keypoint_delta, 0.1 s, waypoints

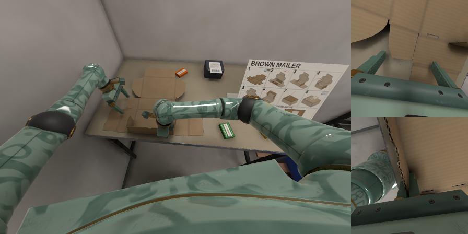R -66 558 243, -14 99 2, 7 -1 100, 3. L -298 541 423, 29 96 -2, -5 -1 -100, 110. Base. Camera 1359, 0 85 52, 100 0 0

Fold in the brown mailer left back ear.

R500509501502501503502501494 L507515497500502503497501503 B500500500
